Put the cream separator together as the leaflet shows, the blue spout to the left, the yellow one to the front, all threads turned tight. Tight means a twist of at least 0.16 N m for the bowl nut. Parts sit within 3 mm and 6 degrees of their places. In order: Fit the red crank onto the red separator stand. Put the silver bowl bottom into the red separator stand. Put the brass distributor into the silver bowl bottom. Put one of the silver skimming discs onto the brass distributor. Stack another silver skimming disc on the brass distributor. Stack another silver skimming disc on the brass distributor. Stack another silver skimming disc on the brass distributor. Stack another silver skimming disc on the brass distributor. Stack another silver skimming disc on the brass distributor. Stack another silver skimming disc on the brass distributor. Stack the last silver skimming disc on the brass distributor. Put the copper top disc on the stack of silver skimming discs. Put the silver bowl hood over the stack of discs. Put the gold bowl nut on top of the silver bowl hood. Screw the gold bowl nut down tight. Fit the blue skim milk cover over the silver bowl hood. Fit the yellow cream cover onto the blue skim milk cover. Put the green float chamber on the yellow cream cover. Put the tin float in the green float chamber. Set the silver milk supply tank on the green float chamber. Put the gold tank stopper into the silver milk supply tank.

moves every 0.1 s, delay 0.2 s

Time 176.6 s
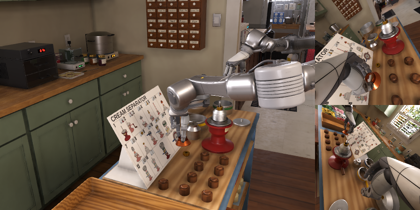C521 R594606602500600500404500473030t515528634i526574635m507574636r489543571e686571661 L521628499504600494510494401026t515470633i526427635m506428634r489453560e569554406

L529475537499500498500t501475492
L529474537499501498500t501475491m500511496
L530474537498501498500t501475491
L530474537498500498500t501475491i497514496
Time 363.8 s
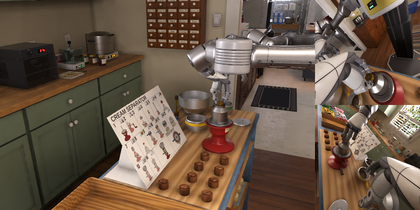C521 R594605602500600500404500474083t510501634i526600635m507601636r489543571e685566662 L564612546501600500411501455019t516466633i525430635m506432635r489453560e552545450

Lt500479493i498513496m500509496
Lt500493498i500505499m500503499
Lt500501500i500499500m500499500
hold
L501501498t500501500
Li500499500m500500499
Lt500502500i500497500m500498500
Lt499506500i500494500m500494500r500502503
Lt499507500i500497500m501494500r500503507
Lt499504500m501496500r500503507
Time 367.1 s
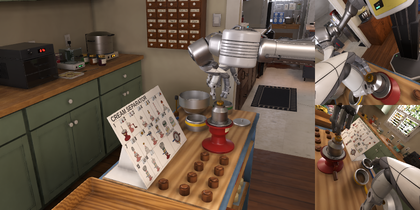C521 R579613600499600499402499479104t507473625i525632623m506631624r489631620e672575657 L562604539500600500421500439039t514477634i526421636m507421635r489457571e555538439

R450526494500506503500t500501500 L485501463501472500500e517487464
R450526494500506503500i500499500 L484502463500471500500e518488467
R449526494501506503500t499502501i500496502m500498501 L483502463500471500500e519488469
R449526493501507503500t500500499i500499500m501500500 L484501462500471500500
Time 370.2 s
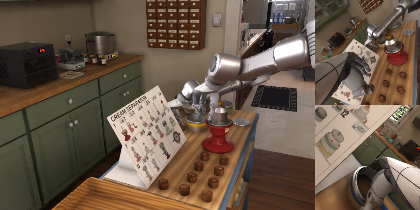C521 R507660589490600501401490508104t507476627i525626626m506627627r489627623e622599603 L541605489500600500543500409039t514477634i526421636m507421635r489457571e588527389

Rt502517505i500496502m500496503r500493503
R500501499t503521505i500496502m500495503r500493503
Ri500496502m500494502r500493503
Rm500493502r500491502
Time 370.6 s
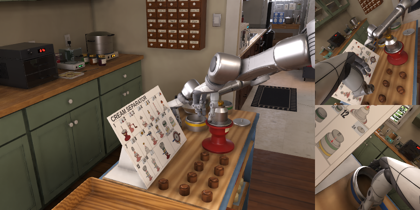C521 R507660589490600501401490508104t509488632i526620630m506622631r489617628e622599603 L541605489499600500543500409039t514477634i526421636m507421635r489457571e588527389

Rm501492502r500490502
Ri499496502m501493502r500491502
hold
Rt502516504i499496502m500495502r501493502
hold
R501500499
R501499499499501499500
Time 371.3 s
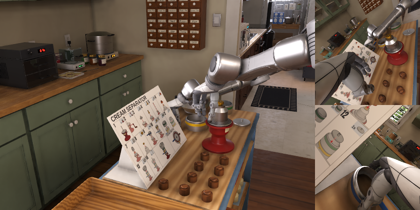C521 R507659589490599501401490508104t509490633i525620631m507620633r488616629e622599603 L541605489499600500543500409039t514477634i526421636m507421635r489457571e588527389

R501496499
R501493499
R501493498
hold
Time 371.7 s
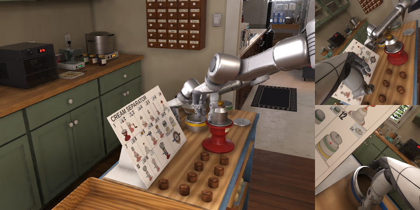C521 R507659589491600500401491509104t509490633i525620631m507621634r488617629e622598603 L540605489500600500543500409039t514477634i526421636m507421635r489457571e588527389

hold
hold
R501486499
R501470499
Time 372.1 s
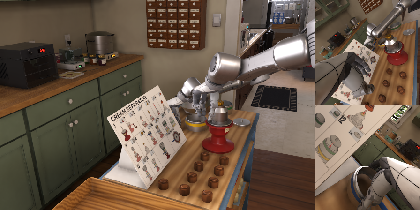C521 R507657589491600500401491509104t509490633i525620631m507621634r488617629e622598604 L541605489499600500543500409039t514477634i526421636m507421635r489457571e588527389

R501455499
R501448499e499477521
R500443498e498473521
R500442498e497472518
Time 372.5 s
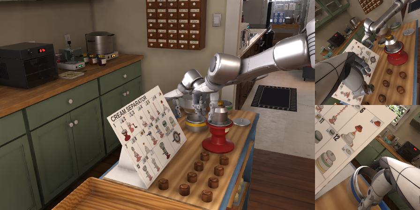C521 R508644589491600500401491509104t509490633i525620631m507621634r488617629e622594608 L541605489500600500543500409039t514477634i526421636m507421635r489457571e588527389

R500441498e496470516
R500441498
R501442498
R501442498
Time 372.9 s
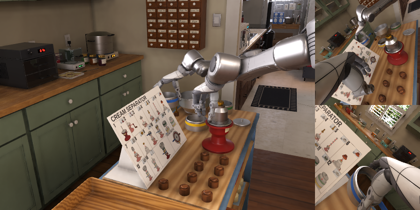C521 R507620589490600500401490509104t509490633i525620631m507621634r488617629e620583614 L540605489500600500543500409039t514477634i526421636m507421635r489457571e588527389

R501441498501498500500
R503442496501496500500
R509445492500488499500
R514451488500480499500e508471518
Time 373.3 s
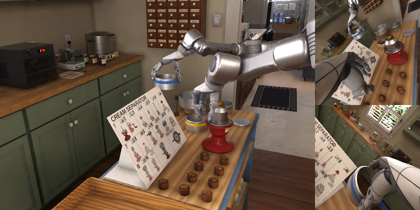C521 R508596589490600501401490507104t509490633i525620631m507621634r488617629e617571617 L540605489500600500543500409039t514477634i526421636m507421635r489457571e588527389

R518464485500474500500
R520477484500471500500
R521488484500469500500
R521494483500469500500
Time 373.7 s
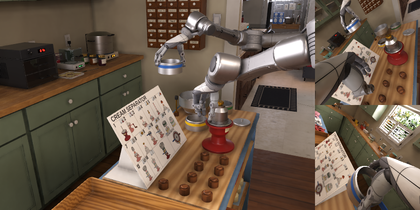C521 R514578584491600498403491478104t509490633i525620631m507621634r488617629e618559622 L541605489500600500543500409039t514477634i526421636m507421635r489457571e588527389

R521499483500469499500
R520502483500469499500
R520504483500469499500
R520505483500469499500
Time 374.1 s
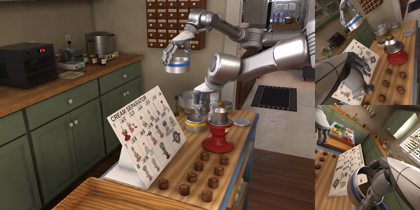C521 R523576578492600495422491438104t509490633i525620631m507621634r488617629e620557625 L541605489500600500543500409039t514477634i526421636m507421635r489457571e588527389

R519506483499469499500
R519508483499469499500
R519509484500469500500
R519510484500469500500
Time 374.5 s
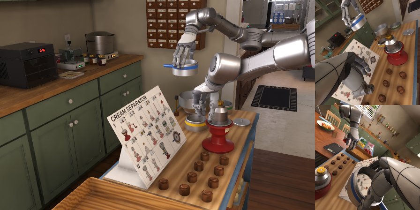C521 R531577572495600492457491410104t509490633i525620631m507621634r488617629e619558623 L541605489500600500543500410039t514477634i526421636m507421635r489457571e588527389

R518511484500470499500
R518512484500470499500
R518513484500469499500
R518514484500469499500
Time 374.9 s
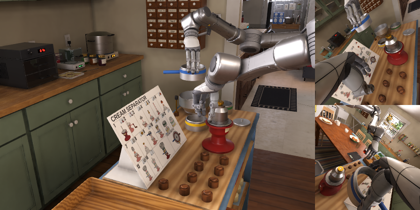C521 R539581566499600491499491400104t509490633i525620631m507621634r488617629e615559617 L541605489500600499543500410039t514477634i526421636m507421635r489457571e588527389

R517515484501469499500e491494484
R517516484501469500500e493485489
R517515484500469500500e493479490
R518515484500469499500e493478488
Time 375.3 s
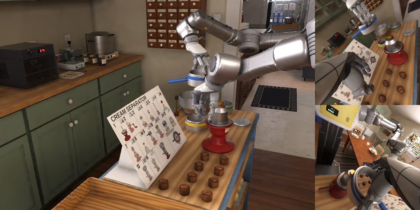C521 R546587561503600491542491410104t509490633i525620631m507621634r488617629e611558609 L540605489500600499543500409039t514477634i526421636m507421635r489457571e588527389

R518514485500470499500e493480487
R518514484500470500500e494481486 Le493501506
R518515484501469500500e494482485
R517515485501470500500e493482484
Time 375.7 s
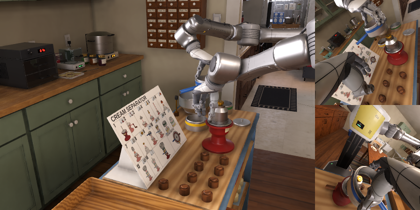C521 R554593555506600493577491437104t509490633i525620631m507621634r488617629e607549602 L541605489500600500543500409039t514477634i526421636m507421635r489457571e588527389

R516513486500472499500e496485486
R515512487500475499500e498490490
R512509490500480500500e498491494
R508506492500486500500e500494498
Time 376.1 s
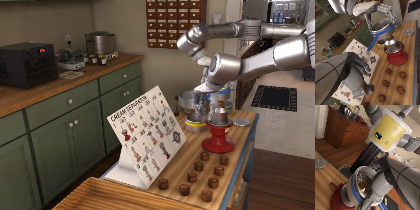C521 R561598550509600496596491475104t509490633i525620631m507621634r488617629e604542594 L541605489500600500543500409039t514477634i526421636m507421635r489457571e588527389

hold
R501501498501498500500
hold
hold
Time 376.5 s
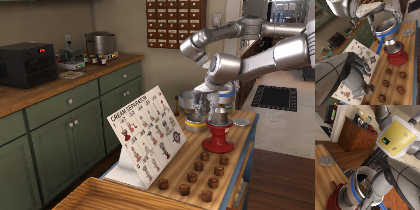C521 R564600548509600498599491491104t509490633i525620631m507621634r488617629e603539590 L541605489500600500543500409039t514477634i526421636m507421635r489457571e588527389

R500504498499499500500
R500508499498498500500e501499505
R500513499498498500500e500498503
R499515499e499503503
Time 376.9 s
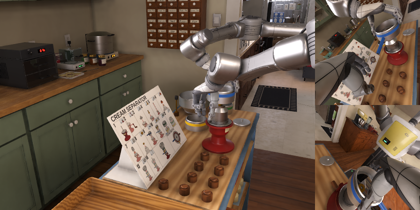C521 R564602548509600497599490493104t509490633i525620631m507621634r488617629e603540590 L541605489500600500543500409039t514477634i526421636m507421635r489457571e588527389

R500525498500499500500e500513504
R500534498e499520503
R500539499500500500500e499523503
R500538499e501523504
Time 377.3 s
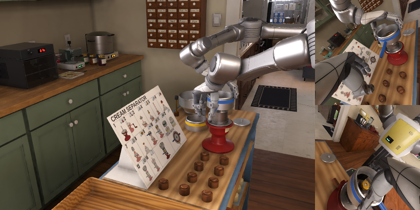C521 R564610548510599497599490495104t509490633i525620631m507621634r488617629e603541588 L541605489499600500543500409039t514477634i526421636m507421635r489457571e588527389

R501531499e501519504
R501521498
R500513498
R500508498
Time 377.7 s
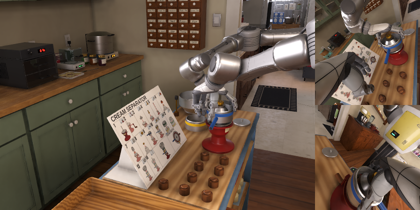C521 R564625548510599496599490495104t509490633i525620631m507621634r488617629e602551586 L540605489500600500543500409039t514477634i526421636m507421635r489457571e588527389

R500506499
R500505499
R500503499
hold
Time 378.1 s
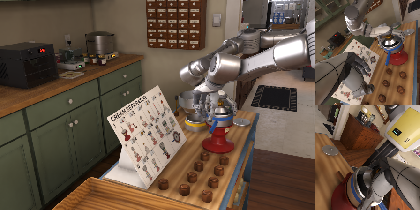C521 R564628548510599496599490495104t509490633i525620631m507621634r488617629e602554585 L541605489500600500543500409039t514477634i526421636m507421635r489457571e588527389

hold
R500502498t501508502i500498501m500497501r501496501
Rt500499500i500499500m500499500r500499500
Ri500501500m500501500r500501500
Rt500500499i500501499m500501499r500501499
Rt500501499i500501499m500501499r500501499
R501499498t500500499i500501499m500501499r500501499
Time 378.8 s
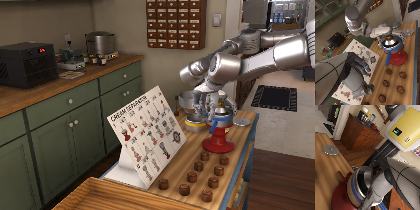C521 R564628548510599496599490495104t508487632i525622630m507622633r488619628e602554585 L541605489500600500543500409039t514477634i526421636m507421635r489457571e588527389

R500487499t499495497i500505497m500504497r500505497
R500473500t499490495i500507495m500506494r500509494
R498463506500504500500t499489495r501509494e503475517
R495460515501509500500i499502498m500502497r501505497
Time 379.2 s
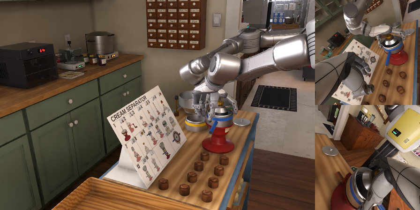C521 R563625548510599496599490495104t508486630i526625628m507625631r488622626e602553586 L540605489500600500543500409039t514477634i526421636m507421635r489457571e588527389

R490471530501516500500i499499500m500499499r501500500
R487487541500523499500i500498501
R485501547500527499500i500498501e511503532
R485510547501528500500t500498500e512506530
